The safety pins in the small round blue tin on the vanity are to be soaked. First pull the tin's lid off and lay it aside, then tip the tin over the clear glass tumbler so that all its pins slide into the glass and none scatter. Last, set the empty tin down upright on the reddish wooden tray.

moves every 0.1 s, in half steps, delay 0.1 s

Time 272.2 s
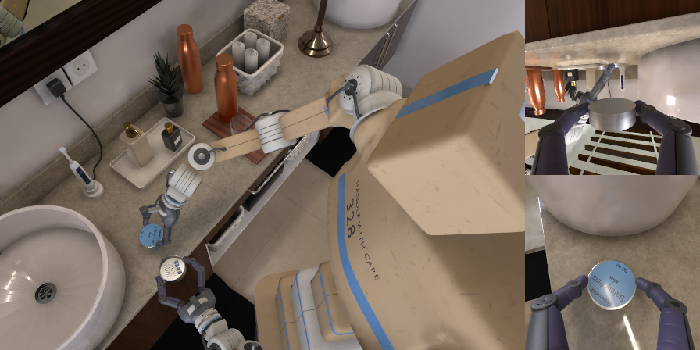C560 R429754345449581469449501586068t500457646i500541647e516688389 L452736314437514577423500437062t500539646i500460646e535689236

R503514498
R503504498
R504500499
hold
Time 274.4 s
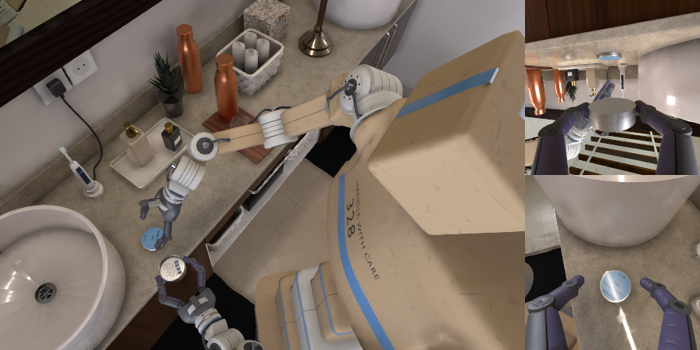C560 R433734341448579467445500584083t500450646i500549647e517687395 L452736314437514577423500437062t500539646i500460646e535689236

R552424456495480503500e493494500
R563440444495476506500
R569466432495474506500
R569494427493474505500
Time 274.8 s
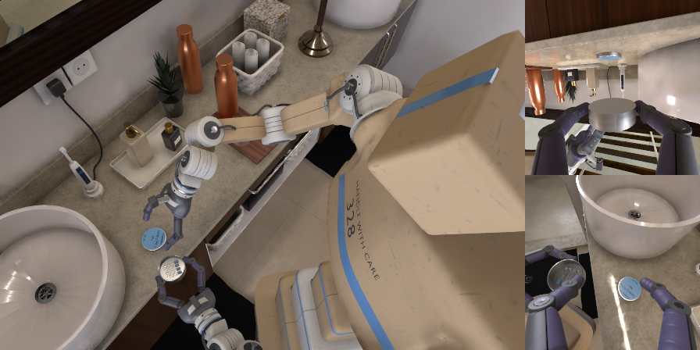C560 R445720332450575456433499575083t500450646i500549647e518688394 L452736314437514577423500437062t500539646i500460646e535689236

R552524432495482503500
R532544441
R508550460
R494546475498498501500
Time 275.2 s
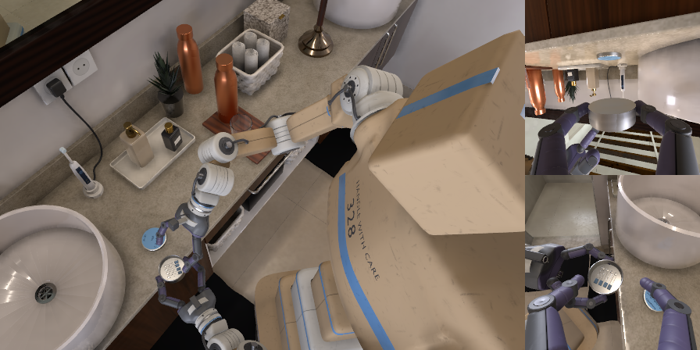C560 R454726318454573450426500567083t500450646i500549647e524693390 L452736314437514577423500437062t500539646i500460646e535689236

R492536486
R495522493
R500508497
R502500499
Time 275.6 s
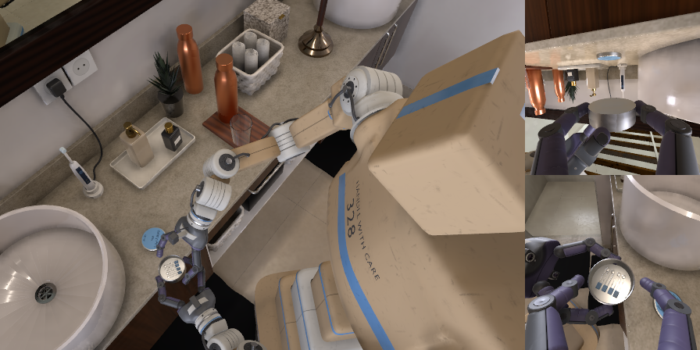C560 R452733316454573449425500567083t500450646i500549647e526694388 L452736314437514577423500437062t500539646i500460646e535689236

hold
hold
Rt500507500i500496500
hold
Rt500505500i500496500
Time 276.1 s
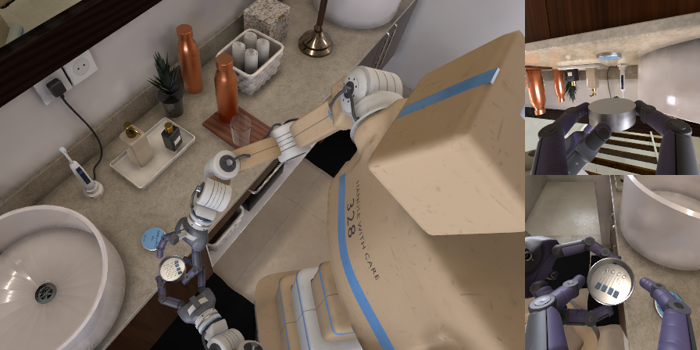C560 R452733316454573449426500567075t500455646i500547647e526694388 L452736314437514577423500437062t500539646i500460646e535689236

Rt500501500i500496500
Ri500496500
Rt500503500i500495500
Rt500504500i500495500
Rt500505500i500495500
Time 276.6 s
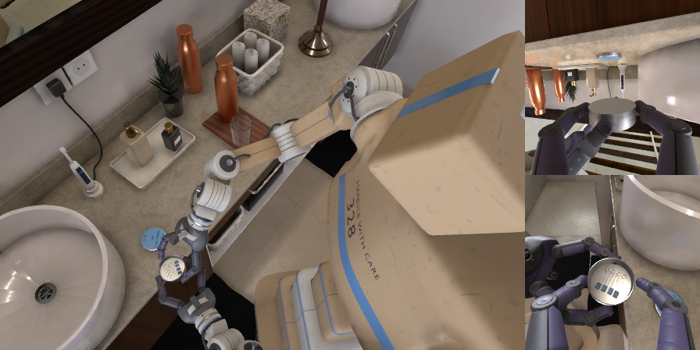C560 R452733316454573449426500567068t500457646i500541647e526694388 L452736314437514577423500437062t500539646i500460646e535689236

Rt500499500i500495500
Rt500501500i500499500
Rt500505499i500494499
Rt500511499i500488498
Rt500513499i500483497
hold
Rt500513498i500482497
hold
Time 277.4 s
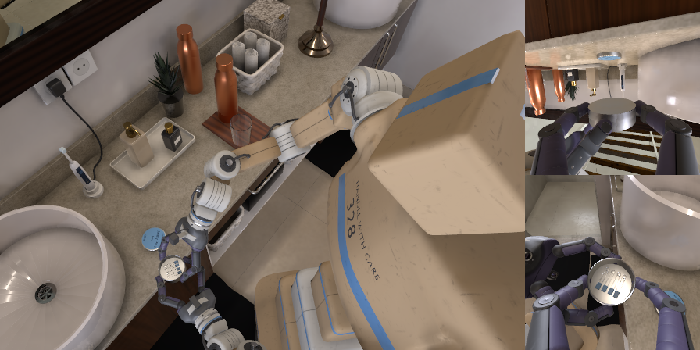C560 R452733316454573449426500567062t500459646i500538647e526694388 L452736314437514577423500437064t500540646i500460647e535689236

hold
Lt500494499i500509499
Lt500501500i500501500
Lt500502500i500498500
Lt500504500i500496500
Lt500510500i500490500
Lt500511500i500490500
Lt500507500i500494500
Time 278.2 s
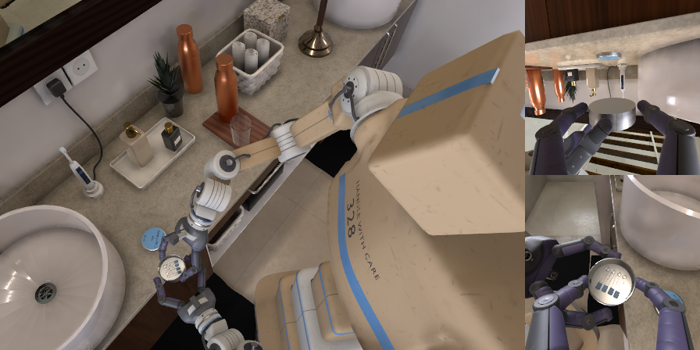C560 R452733316454573449426500567062t500460646i500538647e526694388 L452736314437514577423500437082t500550646i500451647e535689236

Lt500502500
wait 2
R503490500 L503496498
R505478504 L505496497
R510466518 L507498495
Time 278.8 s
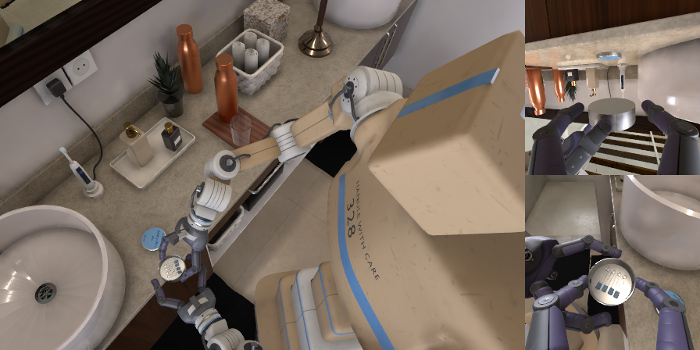C560 R452732316454573449426500567062t500460646i500538647e526694389 L452736313437514577423500437086t500552646i500449647e535689236

R520460535502500499500 L507498493
R530458560 L509498491
R538462578502500499500 L512500489
R544468591504500499500e519474582 L512502489
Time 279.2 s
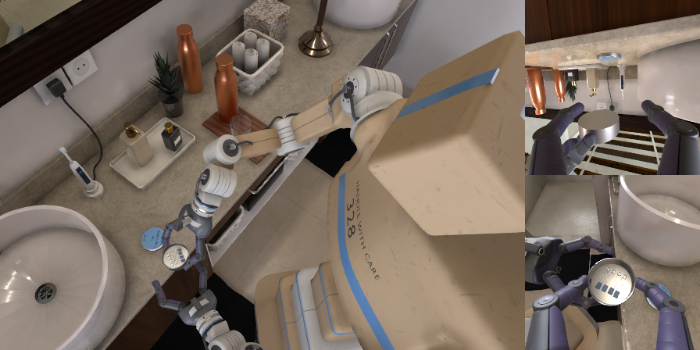C560 R456724326454573450426499567062t500460646i500538647e527692397 L453736312437514577423500437086t500552646i500449647e536690233

R547472599e524456603 L511500488
R547478599503500498500e535450602 L511500488
R548484600503500498500 L511500488
R548486600 L511500488
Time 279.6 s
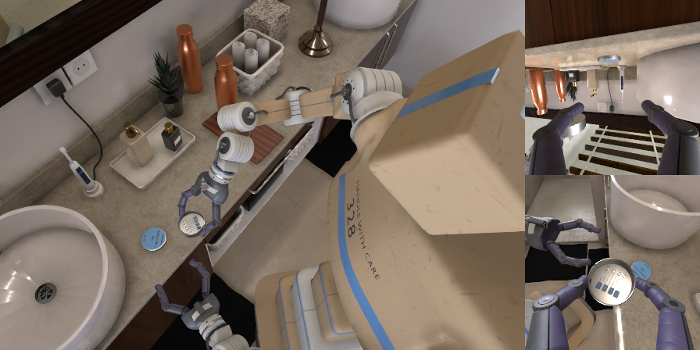C560 R465720344453574452426498568062t500460646i500538647e533685414 L455737310437514577423500437086t500552646i500449647e537690231

R548488600504498499500 L511502485
R549490598 L511502488
R549492598504500499500 L512502489
R548494600504500499500e585460533 L511502488
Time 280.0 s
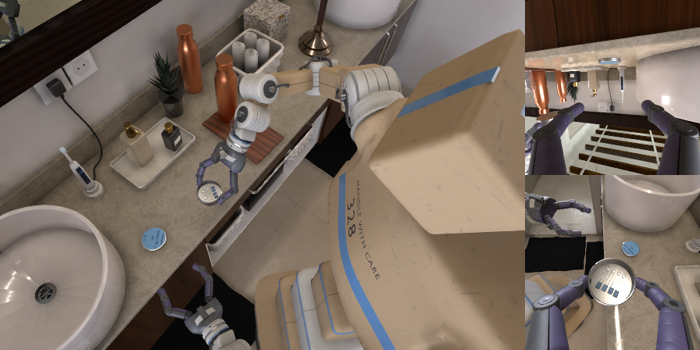C560 R476718369454576453426496567062t500460646i500538647e553671433 L457738308437514577423500437086t500552646i500449647e539691228

R547496599504500499500 L511502488
R548500600504500499500 L509502489
R548502600506502501500 L509502489
R550504602506502501500 L511504488
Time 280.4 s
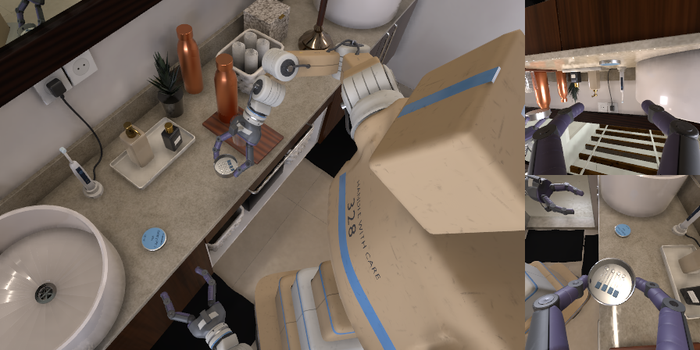C560 R485717390454577455426495567062t500460646i500538647e571666435 L459739306437514577423500437086t500552646i500449647e540692226

R548504600504500499500 L511504488
R547508602504500499500 L509504489
R547510599504502499500 L509504491
R546512593504502499500 L509506491
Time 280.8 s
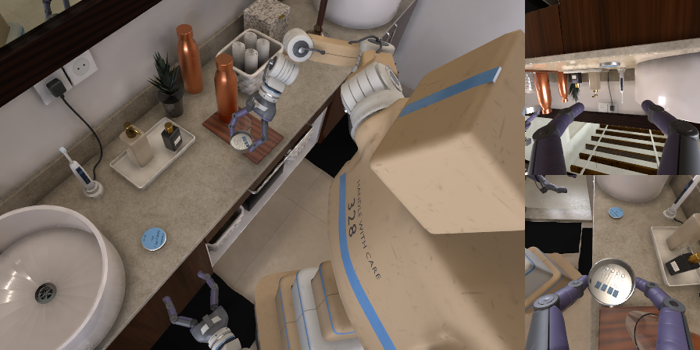C560 R495719412453578458426492567062t500460646i500538647e581663434 L460741303437514577423500437086t500552646i500449647e541692225

R540514582 L509506491
R534514569504500499500 L506504491
R526512550 L504500492
R517508532503502498500 L504498495
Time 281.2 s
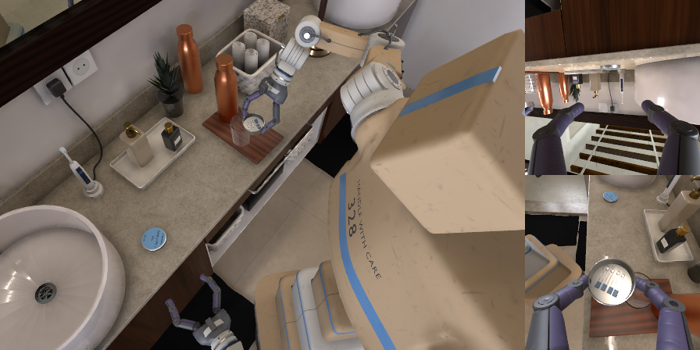C560 R503722429453579459426491567062t500460646i500538647e583659435 L462742302437514577423500437086t500552646i500449647e542693224

hold
hold
R503498498
hold
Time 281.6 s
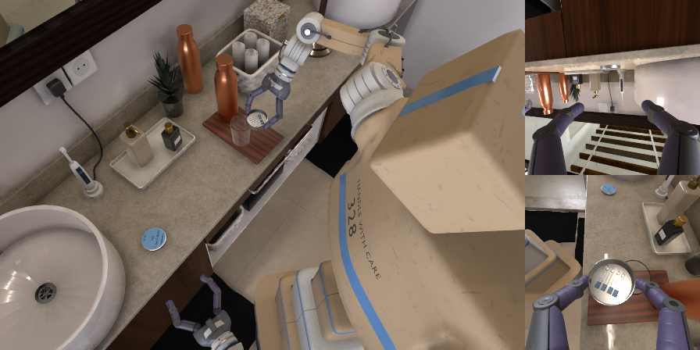C560 R504723432454579460427491567062t500460646i500538647e583659435 L462742302437514577423500437086t500552646i500449647e542693224

R500498500503496500500
R493496505507490500500
R486494508510484500500
R481494511516478501500
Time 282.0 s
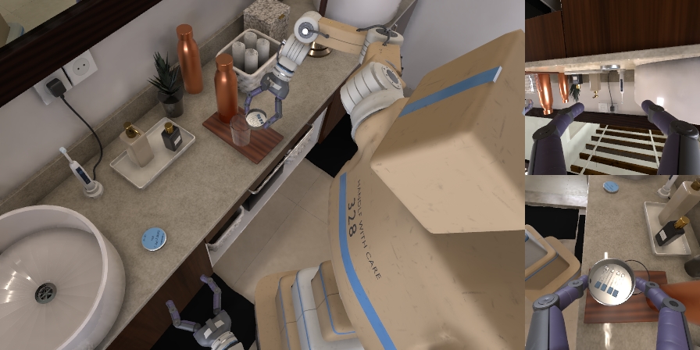C560 R503723433456581461422488562062t500460646i500538647e580657437 L462742302437514577423500437086t500552646i500449647e542693224

R478492513518472502500
R478492511520470503500
R478492511521468505500
R480494509521468505500
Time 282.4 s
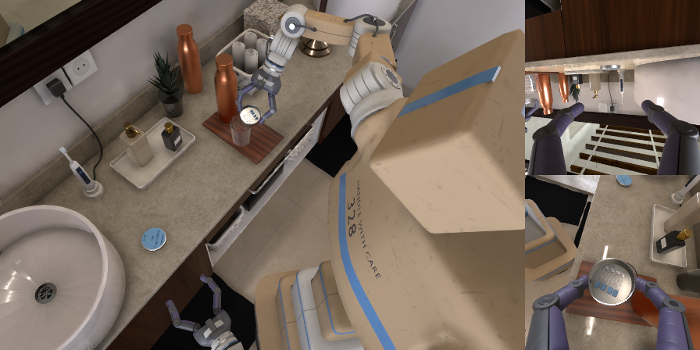C560 R497723436463585464411479541062t500460646i500538647e572652441 L462742302437514577423500437086t500552646i500449647e542693224

R480494509519470506500
R480494509519470509500
R483494507520470511500
R485494506521472512500e485500503
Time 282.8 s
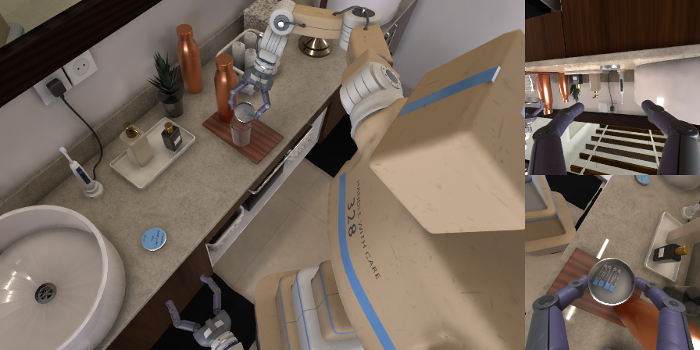C560 R493722438465588468406469516062t500460646i500538647e566648443 L462742302437514577423500437086t500552646i500449647e542693224

R482492505521472512500e490500500
R482492505520472515500e488506501
R483494504521472517500e498514497
R487496502520474518500e507516495
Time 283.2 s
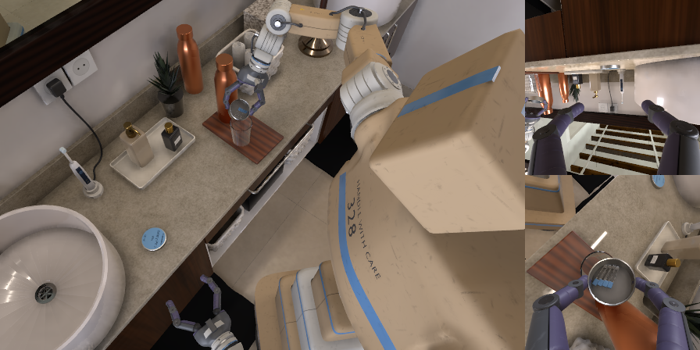C560 R488722440462589474409459491062t500460646i500538647e565650442 L462742302437514577423500437086t500552646i500449647e542693224

R488496501519476521500
R493496500521478522500
R494496499522480524500e528532485
R496498498520482525500
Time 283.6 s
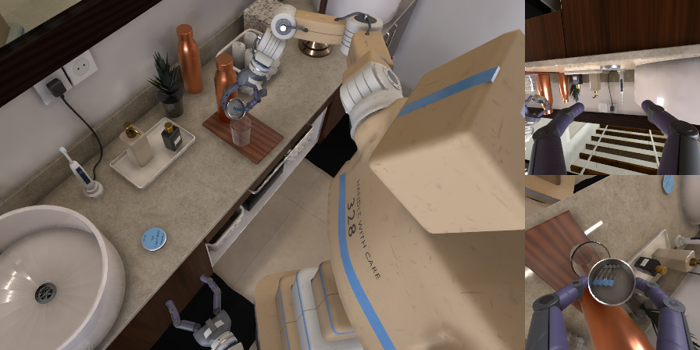C560 R486722441452586480420448469062t500460646i500538647e570655440 L462742302437514577423500437086t500552646i500449647e542693224

R499498496520486528500
R504500495521490529500
R507500495522494531500
R507502495522496531500
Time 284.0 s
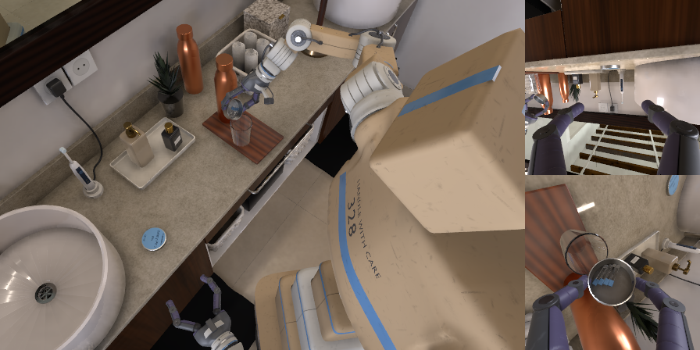C560 R485722440437576488435439454062t500460646i500538647e582663434 L462742302437514577423500437086t500552646i500449647e542693224

R508502494520498532500
R509502491520500532500
R510502490520500532500
R513504491520502532500
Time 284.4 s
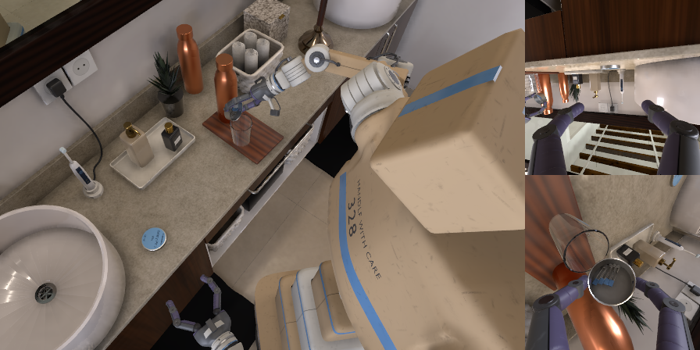C560 R486723439421561498450434444062t500460646i500538647e593672422 L462742302437514577423500437086t500552646i500449647e542693224

R515504490520502532500
R515502490522502531500
R514502492522500531500
R515502490522500531500
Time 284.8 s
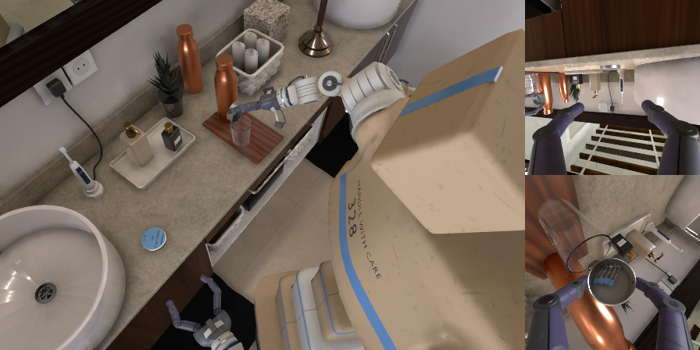C560 R489724438409541506465434434062t500460646i500538647e600680407 L462742302437514577423500437086t500552646i500449647e542693225

R516502489521500534500
R516502489521500534500
R515502490521498529500
R515502490520498528500
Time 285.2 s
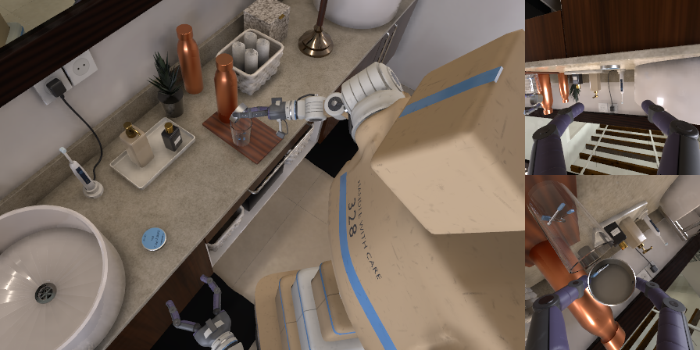C560 R491724436402518510480439424062t500460646i500538647e601685397 L462742302437514577423500437086t500552646i500449647e542693225

R513504491516498526500
R510502493512500521500
R507500495509500513500
R505500497505500507500
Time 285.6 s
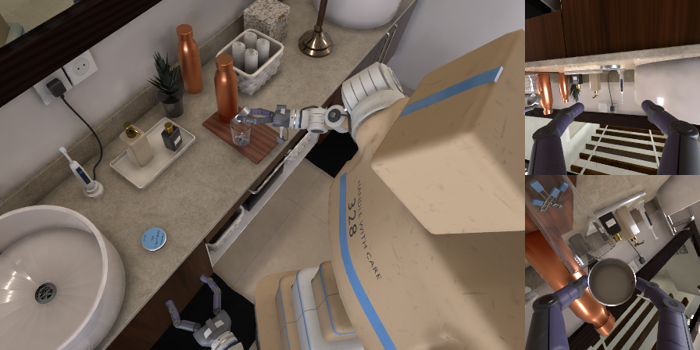C560 R493725435401502511490444418062t500460646i500538647e598688394 L462742302437514577423500437086t500552646i500449647e542693225

hold
R502496499
hold
R506494498494500499500
R513488498486500498500
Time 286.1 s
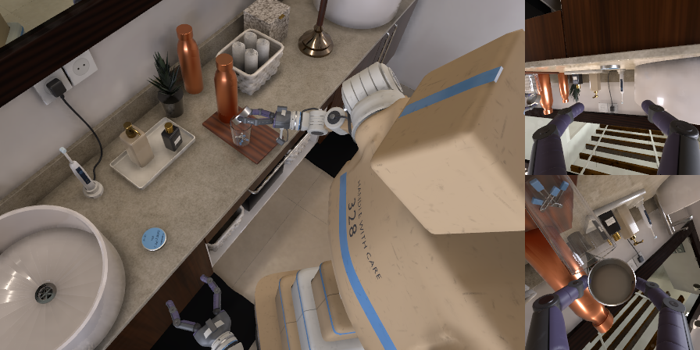C560 R493725435401502511490444418062t500460646i500538647e598688394 L462742302437514577423500437086t500552646i500449647e542693225

R519484496478500496500
R524482496471502493500
R525482497467504494500e522490482
R525486497465504495500e520492483
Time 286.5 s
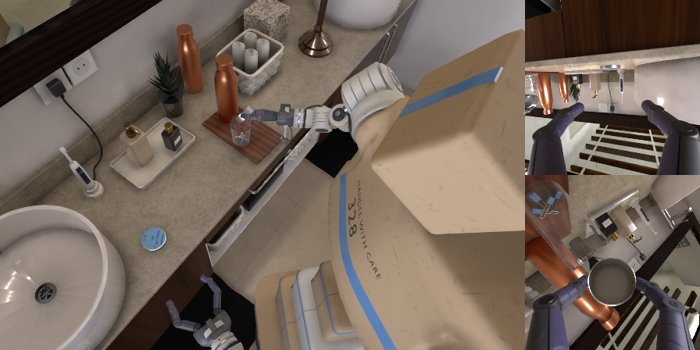C560 R497722434401507511487431429062t500460646i500538647e603685392 L462742302437514577423500437086t500552646i500449647e542693225

R523488498464504494500e518490487
R523490498465504493500
R520490498467506494500
R520494498465508495500
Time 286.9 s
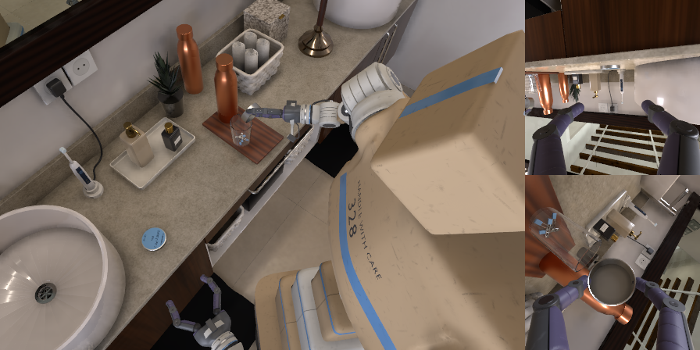C560 R501721434402514512482417447062t500460646i500538647e606684390 L462742302437514577423500437086t500552646i500449647e542693225

R519496499465508495500
R519498499464508494500
R517502500465508493500
R516504499465510493500
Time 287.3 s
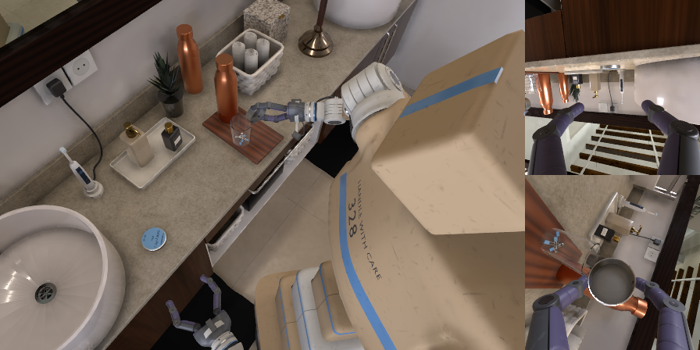C560 R505721434404523513474407476062t500460646i500538647e609681388 L462742302437514577423500437086t500552646i500449647e542693225

R514504500467510494500
R514506500467510494500
R514508502467512494500
R511508502467512494500
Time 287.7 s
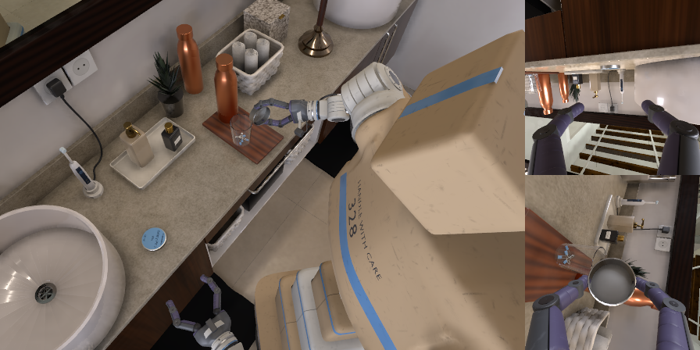C560 R508723435406531513469405502062t500460646i500538647e610680387 L462742302437514577423500437086t500552646i500449647e542693225

R510510500467514494500
R510512500467514494500
R510512500467514494500
R508512501468514493500
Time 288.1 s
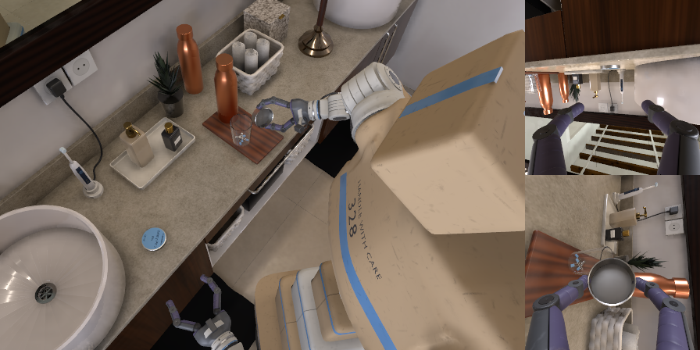C560 R510726435409539514466411529062t500460646i500538647e610680387 L462742302437514577423500437086t500552646i500449647e542693225

R508514501468516493500
R507516503468518496500
R507518503468518496500
R506518501468518493500
